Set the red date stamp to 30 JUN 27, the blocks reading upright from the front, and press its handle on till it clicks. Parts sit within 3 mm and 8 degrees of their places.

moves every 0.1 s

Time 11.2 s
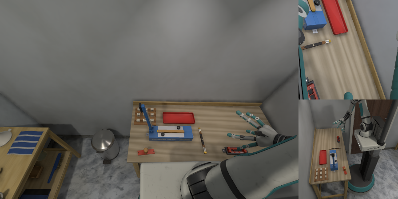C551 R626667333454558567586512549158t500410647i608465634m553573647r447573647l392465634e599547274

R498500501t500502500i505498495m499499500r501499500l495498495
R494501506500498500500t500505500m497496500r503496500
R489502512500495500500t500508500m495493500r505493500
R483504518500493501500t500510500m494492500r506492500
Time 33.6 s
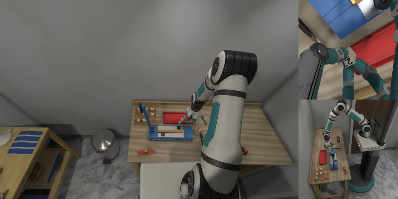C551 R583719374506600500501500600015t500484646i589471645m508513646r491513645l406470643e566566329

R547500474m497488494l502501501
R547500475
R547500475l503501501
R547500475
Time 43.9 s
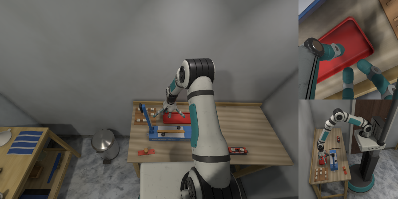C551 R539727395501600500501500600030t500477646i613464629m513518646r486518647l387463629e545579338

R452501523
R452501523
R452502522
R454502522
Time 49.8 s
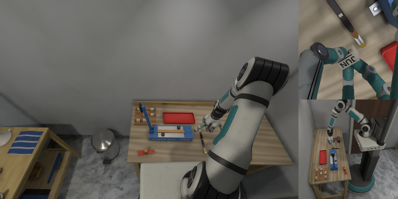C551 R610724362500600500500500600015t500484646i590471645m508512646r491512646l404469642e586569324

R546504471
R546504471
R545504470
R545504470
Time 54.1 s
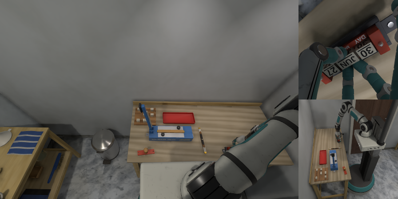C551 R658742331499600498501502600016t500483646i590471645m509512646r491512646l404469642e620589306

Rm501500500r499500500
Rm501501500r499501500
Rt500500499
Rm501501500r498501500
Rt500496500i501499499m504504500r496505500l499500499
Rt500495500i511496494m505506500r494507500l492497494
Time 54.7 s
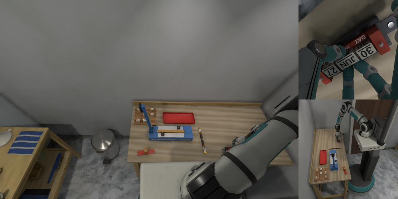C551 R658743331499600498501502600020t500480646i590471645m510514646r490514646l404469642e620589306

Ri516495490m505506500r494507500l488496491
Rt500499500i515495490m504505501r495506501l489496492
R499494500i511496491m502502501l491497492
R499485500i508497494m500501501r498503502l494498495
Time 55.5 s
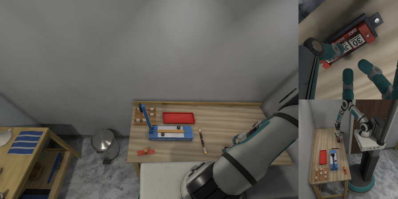C551 R654731332500600499501501600034t500476646i610464632m514520646r485520647l389464631e614578305

R453487510501502502500r497505500
R449494511500503502500i502499498
R448498511501505502500t500499500i504499496
R447498510501506502500
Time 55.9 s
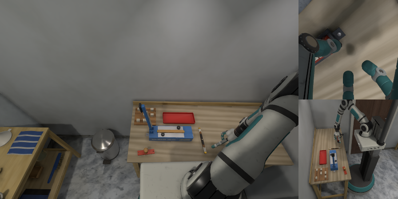C551 R633727337499600500506500600046t500469646i610464632m518525646r482525646l387463629e605571310

R447498509501507501500
R447498509502508500500
R447498508502508500500
R448497508502508499500
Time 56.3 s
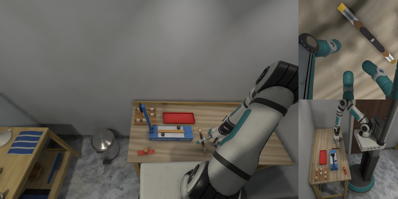C551 R611727341499600502517498599046t500469646i611464631m518525646r482525646l387463629e594566316

R447497507503508499500
R447497506503507498500
R447496506503506498500
R447496506503506498500
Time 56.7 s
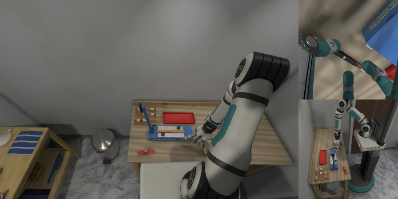C551 R588726343502600506527494596046t500469646i611464631m518525646r482525646l387463629e579563323

R447495505504505497500
R447495504505504497500
R447495503505502498500
R447496501505501498500
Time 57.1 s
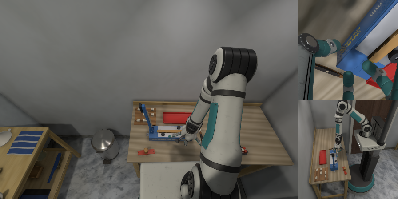C551 R566725345507599512533486593046t500469646i611464631m518525646r482525646l387463629e560561327

R447496499506499498500
R447496496506498498500
R448496493506496499500
R449496490506495500500
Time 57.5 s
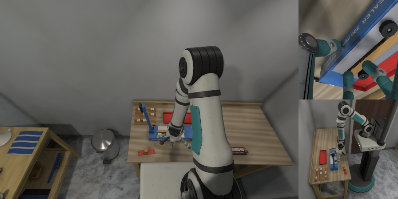C551 R543723344511597520530477593046t500469646i611464631m518525646r482525646l387463629e538561325

R450497487506493500500
R451498483505492500500
R453498478504490500500
R455498474503488500500
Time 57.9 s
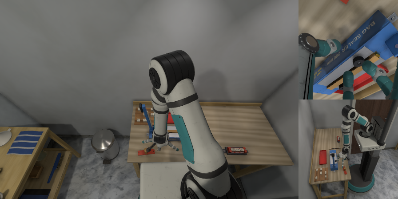C551 R522723337509595529519470594046t500469646i611464631m518525646r482525646l387463629e517561318

R459499473502487500500
R464500473500486501500
R469501476499486501500
R474502480499487500500
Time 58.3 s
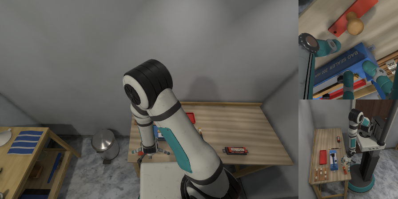C551 R506723326503595531500469595046t500469646i611464631m518525646r482525646l387463629e503561308

R480503486500491500500
R487506491500494500500
R493506495499496500500
R497503498
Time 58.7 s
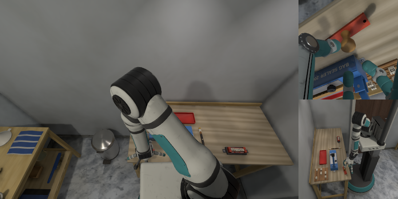C551 R499725322501595531490469594046t500469646i611464631m518525646r482525646l387463629e497564304

hold
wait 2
R501499499
R502499499
hold
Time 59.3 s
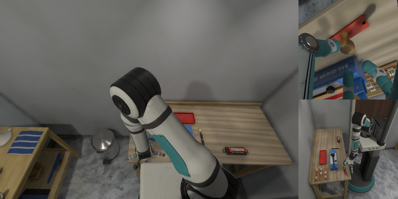C551 R498725322500595531489470595046t500469646i611464631m518525646r482525646l387463629e497564304

R502499500
hold
hold
hold
R502505503
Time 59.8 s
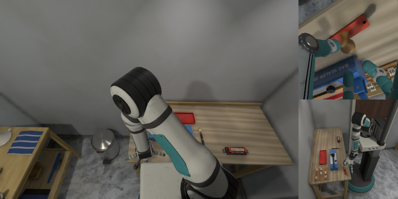C551 R499725322500595531489470595046t500469646i611464631m518525646r482525646l387463629e497564304

R504510506
R504516509
R503519509500499500500
R502519508
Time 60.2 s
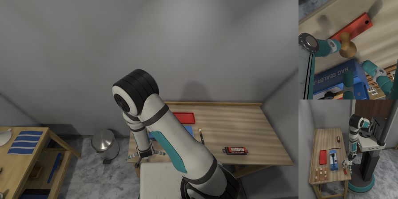C551 R500732325500595531489470595046t500469646i611464631m518525646r482525646l387463629e496570310

R501515505t500502500i502499498m499499500r501499500
R501511503t500505500m497496500r503496500
R501507501t500508500m495493500r505493500
Rt500510500m494491500r506491500
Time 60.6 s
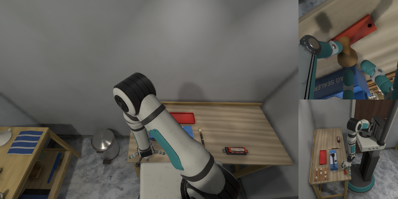C551 R500737327500595531488470595038t500474647i611464631m516522647r484522647l387463629e495576313

Rt500511500m493491500r507491500
Rt500505498m497496498r503496498l501500501
Rt500520486i499500501m489485488r511485488l503501503
R501500500t500533472i496501503m481474476r518475476l506502505
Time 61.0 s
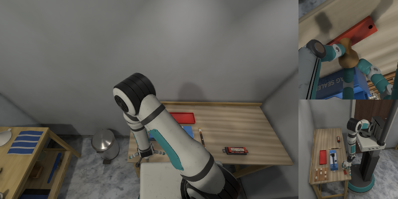C551 R500737327500595531488470595027t500479646i611464631m513518647r488517646l388463630e495576313

Rt500538467i494502505m479471472r521472473l507503507
R501498499t500537468i494502505m479470472r521471473l506502505
R501490499t500536469i494502505m479469472l506502505
R502481500500501501500t500536470i494502505l506502505
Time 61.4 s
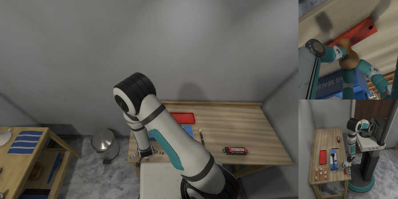C551 R500736327500595531488470595024t500481644i604466637m512518646r488516645l395466636e495575313

R506472504l506502504
R512467508500501500500l503501502
R521467516
R530470524
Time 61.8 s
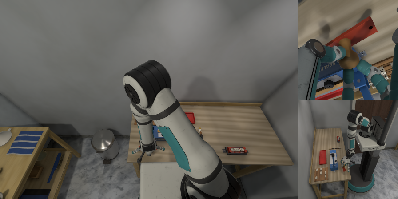C551 R503725330500595530490470595024t500481644i600467640m512518646r488516645l403468642e506562311

R536474529
R538478529501501500500
R541481528
R543483526500502499500
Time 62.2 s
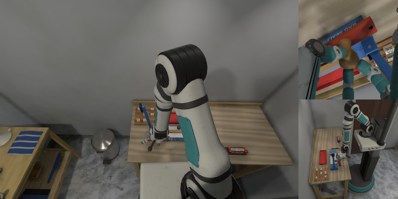C551 R520714344500595531491469595024t500481644i600467640m512518646r488516645l403469642e526553313

R545485523
R547487519501501500500
R550490515501501500500
R552492511500502500500m479469471r522471473
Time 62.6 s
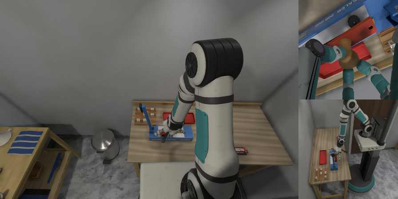C551 R540708353500595531492469595024t500481644i600467640m512518646r488516645l403469642e543549314

R552495507
R553497503500502499500
R553499500
R553499499
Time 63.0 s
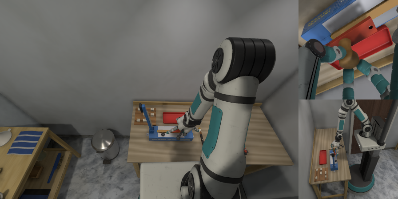C551 R562707355501595530494470595024t500481644i600467640m512518646r488517645l403469642e558548313

R554501496501501500500
R554502494501502500500
R553502492500502499500
R552502491t500535471m479468471
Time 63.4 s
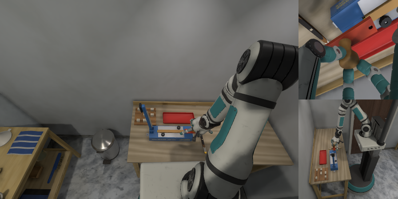C551 R581708354501595531496469595024t500481644i600467640m512518646r488517645l403469642e573550311

R551504489500501499500
R551505487500502500500
R551505486
R550505484
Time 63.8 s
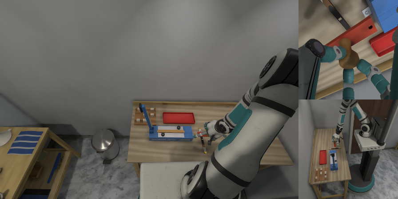C551 R606711348502595531498469595024t500481644i600467640m512517646r489516645l403469642e588553307

R550505484500501499500
R550506484
R549506483500501499500
R549506482
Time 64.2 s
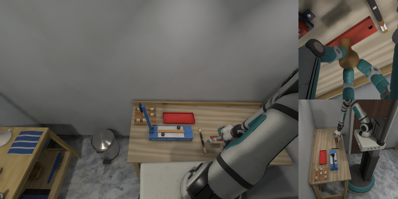C551 R627714342503595531499469595024t500481644i600467640m512517646r489516645l403469642e600558301

R549505482500501500500
R548505482500501500500
R544507482
R538509483500501499500m478468470r522472473
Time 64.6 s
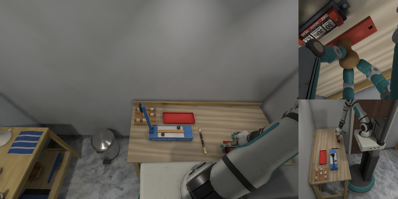C551 R648717334502595531500469595024t500481644i600467640m512517646r489516645l403469642e611564295

R530512487
R522515491
R512515495
R505513497
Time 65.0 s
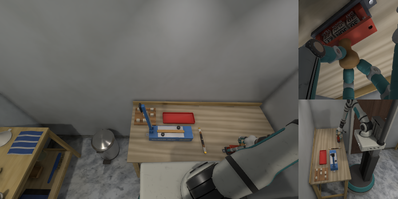C551 R658723330503595531501469595024t500481644i600467640m512517646r489517645l403469642e617571292

R501507499
hold
hold
R498499499
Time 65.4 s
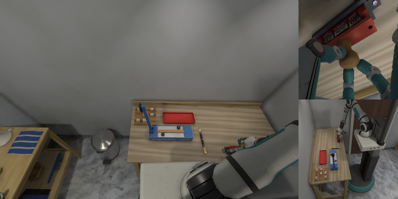C551 R659726330504595531501469595024t500481644i600467640m512517646r489517645l403469642e618573293

hold
hold
R498501498502499501500t500535472m478468469
R498502497503498502500
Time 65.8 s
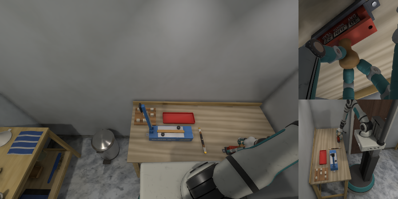C551 R658726330502595533500467595024t500481644i600467640m512517646r489517645l403468642e619573292

R499503497503499501500
R499503499
R499504499
R499504499
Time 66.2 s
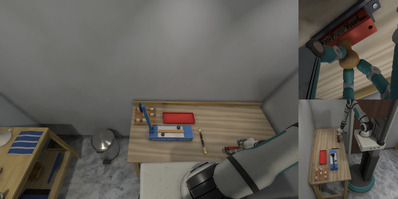C551 R658728330501594534500466594024t500481644i600467640m512517646r489517645l403468642e620575291

R499504499
R499503500
hold
R499499500
hold
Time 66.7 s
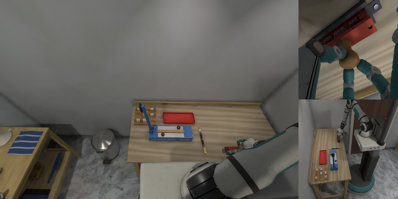C551 R658729330502594534500466594024t500481644i600467640m512517646r489517645l403468642e621576292

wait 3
Rt500534473m477468468
hold
R499502499
R499505499
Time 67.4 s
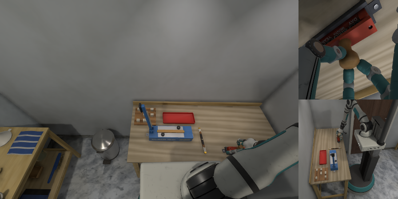C551 R658729330502594534500466594025t500481644i600467640m512518646r489517645l403468642e621576292

R499507499
R499510499
R499512500t500536469m479469472r521470473
R498513500
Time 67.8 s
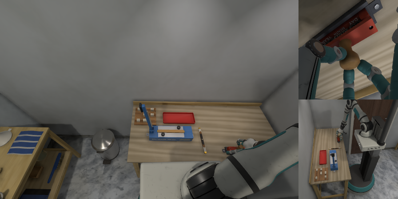C551 R659729330502594535500465594025t500483643i600467640m512519646r489518645l403468642e622577292

R498514500
R498514500
R498514500
hold
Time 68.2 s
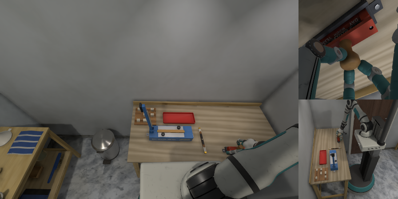C551 R659730330502593536500464593025t500483643i600467640m513519645r489518645l403468642e623577292

hold
R498507500499500500500t500522485m486479486r514479486l499500499
R499501499500500500500t500504498m497496498r503496498l499500500
R499500500t500499500m500500501r501500500
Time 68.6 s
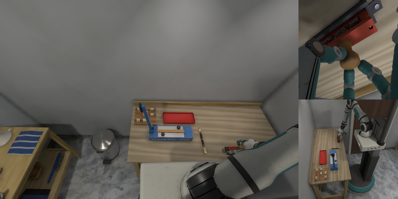C551 R659729330502593537500463593027t500482643i600467640m513520646r488519646l404469643e622577291

Rm500501500r500501500
Rt500500499
Rt500500499m500500499r500500499l501500501
Rt500498500i501500499m501501500r499502500l500500501
Rt500498500m501501500r498502500
